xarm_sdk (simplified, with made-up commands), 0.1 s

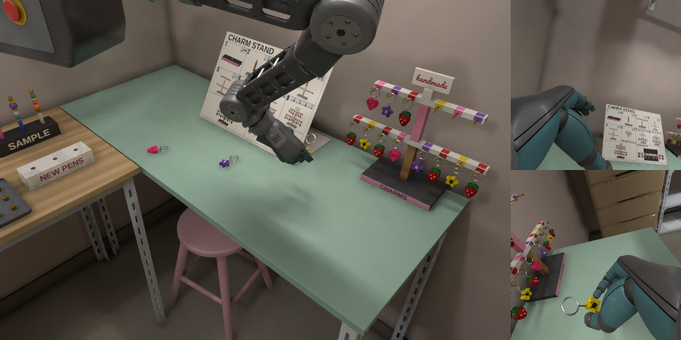R 263 -467 136, 69 -22 -69, -53 -80 -28, 15, tips 15 27 124, 15 68 125, 7 45 63, -10 43 56. L 242 254 329, 15 -84 -52, -92 7 -38, 96, tips 15 12 123, 21 -106 124, 4 -106 125, -13 -107 122. Base. Camera -551 -703 724, 72 33 -61, 41 -91 0
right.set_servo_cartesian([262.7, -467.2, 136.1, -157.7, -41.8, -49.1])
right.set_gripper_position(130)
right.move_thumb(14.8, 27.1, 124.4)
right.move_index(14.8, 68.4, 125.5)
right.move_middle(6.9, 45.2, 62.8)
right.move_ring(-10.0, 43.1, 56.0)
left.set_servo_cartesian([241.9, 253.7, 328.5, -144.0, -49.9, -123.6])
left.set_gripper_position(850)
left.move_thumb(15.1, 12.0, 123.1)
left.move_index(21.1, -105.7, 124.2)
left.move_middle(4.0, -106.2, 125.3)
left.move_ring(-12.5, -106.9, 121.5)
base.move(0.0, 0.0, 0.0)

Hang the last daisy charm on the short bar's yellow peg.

right.set_servo_cartesian([275.7, -521.6, 153.1, -149.9, -48.8, -54.1])
right.set_gripper_position(0)
right.move_thumb(15.9, 41.4, 120.9)
right.move_index(17.0, 52.9, 121.6)
right.move_ring(-9.9, 43.2, 56.0)
left.set_servo_cartesian([241.9, 253.8, 328.4, -144.0, -49.9, -123.5])
